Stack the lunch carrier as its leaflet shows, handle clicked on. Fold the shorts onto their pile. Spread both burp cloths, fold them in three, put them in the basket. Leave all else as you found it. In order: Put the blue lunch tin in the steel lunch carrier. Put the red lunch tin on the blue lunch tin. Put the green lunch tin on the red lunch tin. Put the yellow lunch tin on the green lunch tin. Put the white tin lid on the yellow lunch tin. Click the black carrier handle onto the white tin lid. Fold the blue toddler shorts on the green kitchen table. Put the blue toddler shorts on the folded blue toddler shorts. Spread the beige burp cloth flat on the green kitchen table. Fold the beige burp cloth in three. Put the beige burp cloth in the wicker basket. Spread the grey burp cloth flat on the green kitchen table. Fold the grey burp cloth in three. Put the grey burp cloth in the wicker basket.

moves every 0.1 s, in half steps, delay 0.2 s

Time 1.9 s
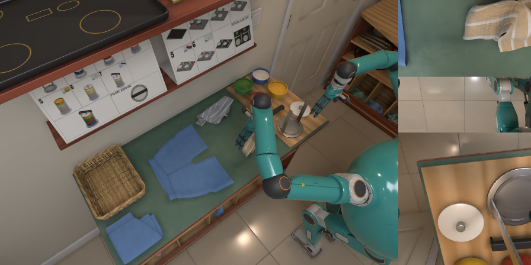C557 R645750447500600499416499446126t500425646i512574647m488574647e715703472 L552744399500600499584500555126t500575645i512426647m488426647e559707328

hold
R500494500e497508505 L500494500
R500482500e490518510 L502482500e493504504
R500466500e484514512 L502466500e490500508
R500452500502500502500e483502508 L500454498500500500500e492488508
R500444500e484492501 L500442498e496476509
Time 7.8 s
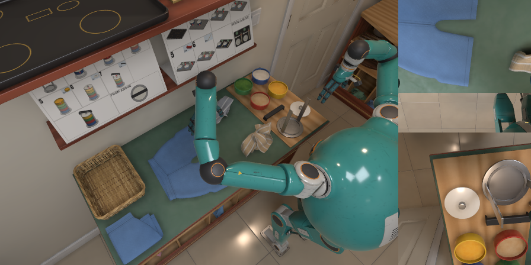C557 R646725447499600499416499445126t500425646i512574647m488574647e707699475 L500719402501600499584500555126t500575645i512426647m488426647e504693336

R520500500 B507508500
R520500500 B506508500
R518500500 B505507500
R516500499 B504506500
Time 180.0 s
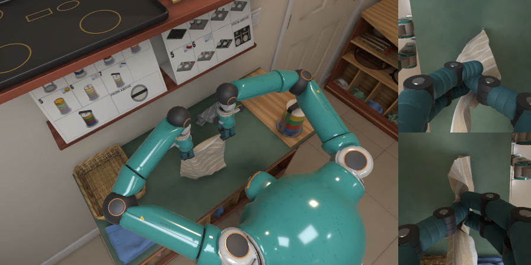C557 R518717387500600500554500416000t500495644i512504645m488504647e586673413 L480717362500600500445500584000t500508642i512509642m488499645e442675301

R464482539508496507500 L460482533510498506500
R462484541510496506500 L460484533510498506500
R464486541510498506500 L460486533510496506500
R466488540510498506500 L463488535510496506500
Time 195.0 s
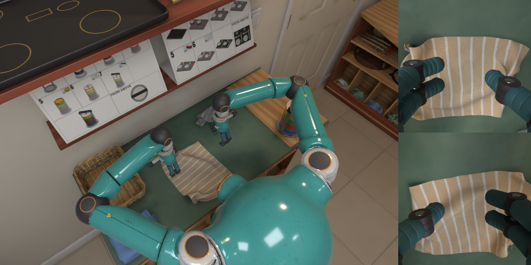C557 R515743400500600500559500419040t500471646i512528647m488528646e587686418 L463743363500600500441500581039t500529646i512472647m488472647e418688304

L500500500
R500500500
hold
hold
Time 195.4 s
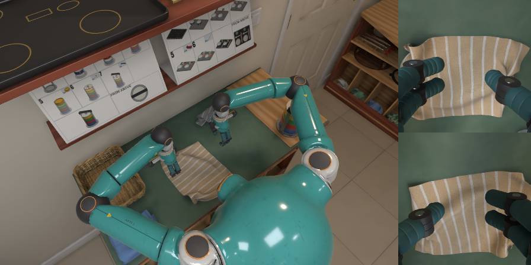C557 R515743400500600500559500419040t500471646i512528647m488528646e587686418 L463743363500600500441500581039t500529646i512472647m488472647e418688304

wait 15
R498502500 L498502502
R485518507 L493518516
R472536514 L488534529
R465546518 L484546538
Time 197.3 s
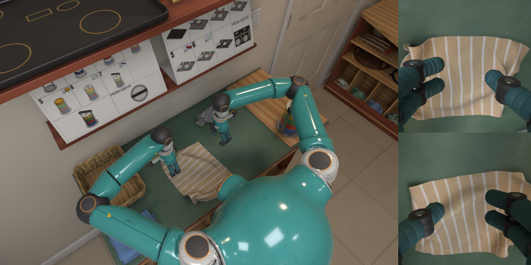C557 R514745401500600500559500419040t500471646i512528647m488528646e586687418 L463745364500600500441500581039t500529646i512472647m488472647e418689305

R461546519 L483548545
R459548519 L483550545
R459550519 L483552543
R459552519 L483552545
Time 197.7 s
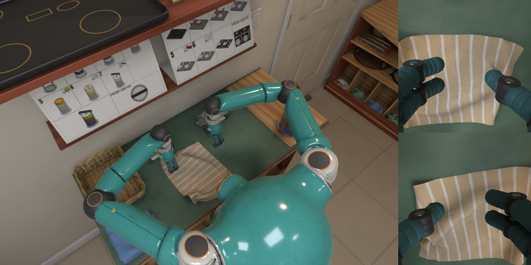C557 R506755405501600500559499419040t500471646i512528647m488528646e579693418 L459755374500600500441500581039t500529646i512472647m488472647e420695310

R460550521 L481550545
R458548522 L481550545
R460548523 L482548547
R462546525 L482544547
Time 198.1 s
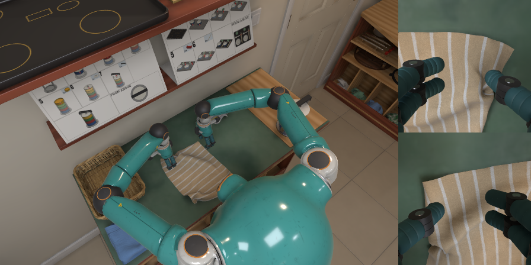C557 R497766409500600500559499419040t500471646i512528647m488528646e570700416 L455767383500600500441500581039t500529646i512472647m488472647e424701316

R463542527 L481542545500500500500
R469534525 L484534538
R476526522 L487524532
R486514511 L492512518
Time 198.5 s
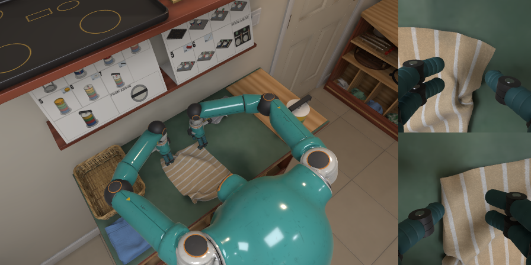C557 R489775415501600500559500419040t500471646i512528647m488528646e562705412 L451776393500600500441501581039t500529646i512472647m488472647e430706323

hold
hold
hold
R500520500 L500522500
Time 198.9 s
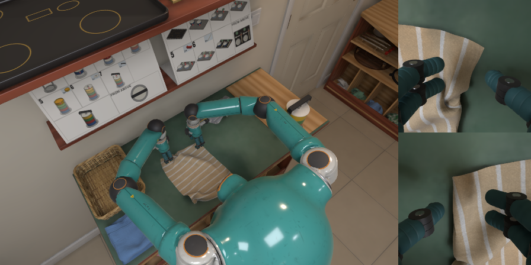C557 R487777417500600500559500419040t500471646i512528647m488528646e560706411 L450777396500600500441500581039t500529646i512472647m488472647e432707324

R500540500 L500542500
R500546500 L500546500
R498534502e495512495 L500534500
R500520500 L500520500
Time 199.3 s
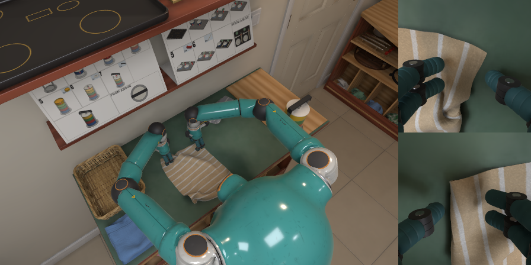C557 R487784417500600500559500419040t500471646i512528647m488528646e560710410 L450784395500600500441500581039t500529646i512472647m488472647e433710325

hold
hold
R500502500
Rt500505500i500496500m500496500 Lt500495500i500504500m500504500
Ri500495500m500495500 Lt500494500i500505500m500505500
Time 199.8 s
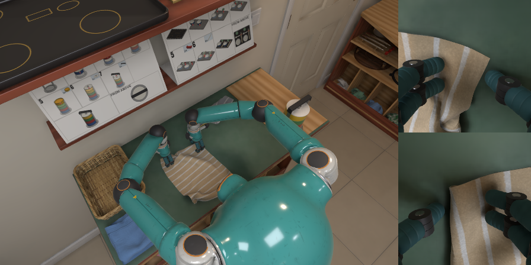C557 R487787417500600500559500419040t500471646i512528647m488528646e559710410 L450787395500600500441500581039t500529646i512472647m488472647e433712325

Rt500505500 Li500505500m500505500
Rt500505500i500495500m500495500 Lt500494500i500505500m500505500
Rt500505500i500495500m500495500 L500500500t500494500i500505500m500505500
Rt500505500i500495500m500495500 Lt500494500i500505500m500505500
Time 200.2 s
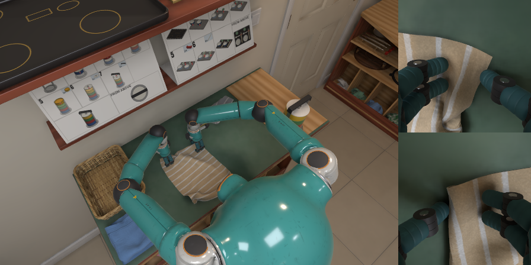C557 R487787417500600500559500419030t500477646i512524647m488524647e559711410 L450787395500600500441500581028t500523646i512477647m488477647e433712325

Rt500505500i500495500m500495500 Lt500494500i500505500m500505500
Rt500505500i500495500m500495500 Lt500494500i500505500m500505500
Rt500505500i500494500m500495500 Lt500494500i500505500m500505500
Rt500505500i500494500m500495500 Lt500494500i500505500m500505500
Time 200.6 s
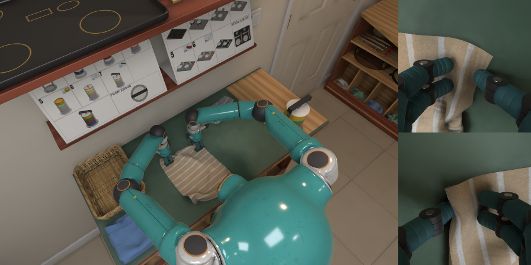C557 R487787417500600500559500419020t500483646i512520647m488519647e559710410 L450787395500600500441500581016t500516646i512483647m488483647e433712325

Rt500506500i500494500m500495500 Lt500494500i500505500m500505500
Rt500506500i500494500m500494500 Lt500494500i500505500m500505500
Rt500507499i500494499m500494499 Lt500494500i500506500m500505500
Rt500507499i500493499m500494499 Lt500494500i500506500m500506500
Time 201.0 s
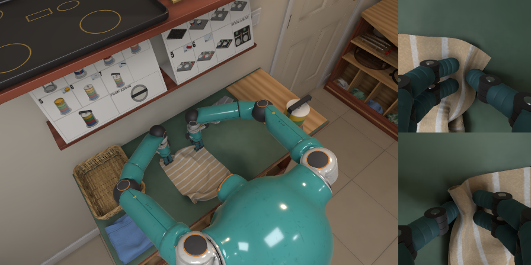C557 R487786417500600500559500419010t500488646i512515647m488514647e559710410 L450787395500600500441500581004t500509646i512488647m488488647e433712325

Rt500507499i500493499m500494500 Lt500494500i500506500m500506500
Rt500506500i500494500 Lt500496499i500507499m500506499
Rt500501500i500494500m500495500 Lt500497498i500503498m500508499
Rt500501499i500494499m500493499 Li500503498m500508499
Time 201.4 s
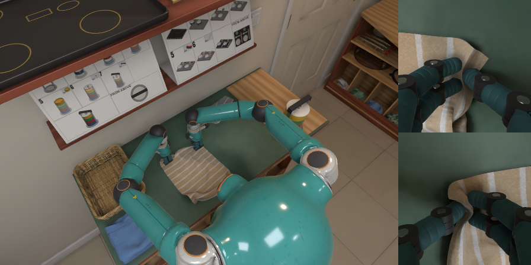C557 R487786417500600500559500419001t500492647i512510647m488510648e559710410 L450786395500600500441500581000t500507647i512491648m488492648e433712325

Ri500492499m500492499 Lt500495498i500504499m500506499
Ri500492499m500492499 Lt500484492i500512495m500511494
Rt500503499i500495499m500495499 Lt500474485i500521491m500519489
Rt500516493i500489494m500489494 Lt500467477i500526485m500525484
Rt500527485i500481489m500480489 Lt500468478i500525486
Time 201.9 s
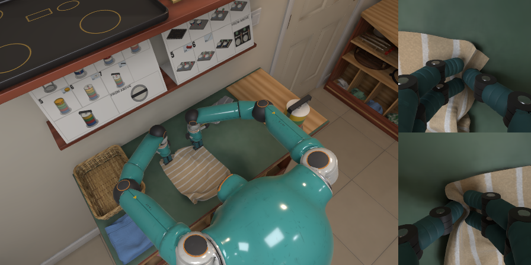C557 R487786416500600500559500419000t500489647i512506648m488506648e559710410 L450786395500600500441500581000t500506646i512493647m488494648e433712325

Rt500534478i500475485m500474484
hold
hold
hold
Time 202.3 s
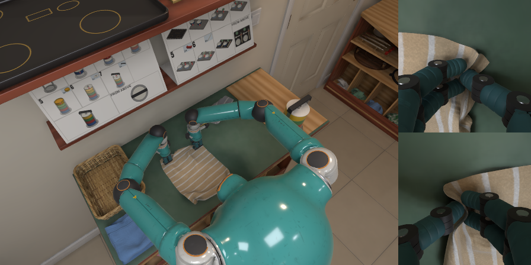C557 R487786417500600500559500419000t500491646i512505647m488505647e559710410 L450787395500600500441500581000t500504645i512494646m488494647e433712325

hold
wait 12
R500484502 L498486500
R502468508 L494470499
R498462517m500477486 L490462500
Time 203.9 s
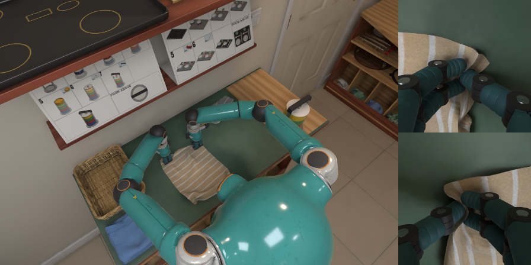C557 R487785417500600500559500419000t500492646i512505647m488503646e559710410 L450786395500600500441500581000t500504645i512494646m488494647e433711325

R495466524 L486466501
R492474528 L480474504
R492482530 L477480507
R494492520 L485490505
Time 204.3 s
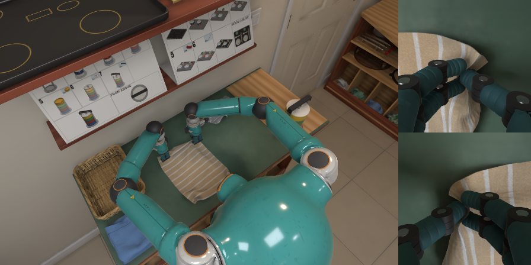C557 R486778422500600500559500419000t500492646i512505647m488503646e559706411 L447778396500600500441500581000t500504645i512494646m488494647e431707324

hold
hold
hold
hold
hold
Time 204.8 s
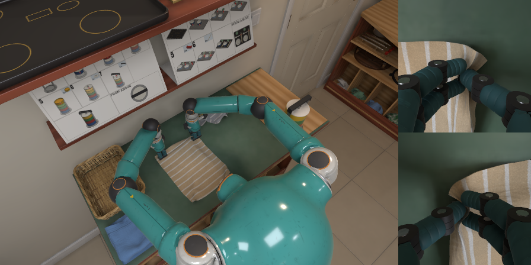C557 R486777424500600501559500419000t500492646i512505647m488503646e558706410 L445777397500600500441500581000t500504645i512494646m488494647e431706324

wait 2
R492502512503500503500 L490504510505500503500
R483504524508500507500 L482506520510500506500
R478506529512500508500 L479506525510500508500
R478506529512500510500 L477506528510500510500
R480506529512500510500 L479506527512500510500
